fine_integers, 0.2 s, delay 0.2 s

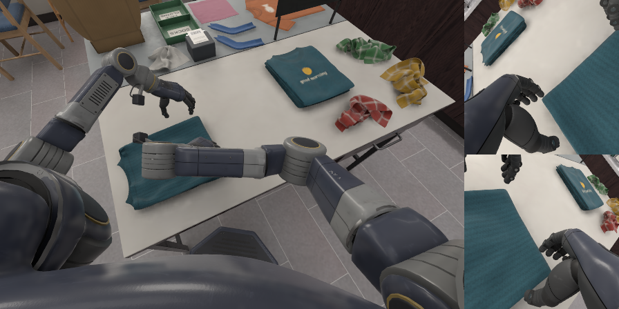R 346 147 904, -3 3 -100, 92 -40 -4, 69, tips 15 5 124, 21 89 125, 4 89 125, -13 90 122, -27 88 109. L 532 269 898, -2 4 -100, -41 91 5, 71, tips 15 -4 124, 21 -90 125, 4 -90 125, -13 -91 122, -28 -92 108. Base. Head 8 62. Camera 98 12 1451, 46 6 -88, 14 -99 0
34565,14713,90373,-25881,-16985,155,6913,1503,487,12450,2099,8876,12548,391,8925,12524,-1277,8961,12187,-2708,8840,10940,53162,26935,89772,6611,-30549,-732,7084,1505,-375,12428,2117,-8963,12547,389,-8954,12514,-1287,-9059,12197,-2795,-9196,10828,0,0,0,1411,10806

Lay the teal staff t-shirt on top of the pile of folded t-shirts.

36237,12114,88433,-27864,-13255,424,6945,1506,461,12448,2096,8895,12547,393,8947,12526,-1273,8983,12186,-2720,9090,10829,54121,24361,88188,7080,-30410,-948,7077,1502,-358,12428,2119,-8943,12549,388,-8933,12512,-1290,-9039,12197,-2754,-9163,10807,6,-4,3,1410,10804
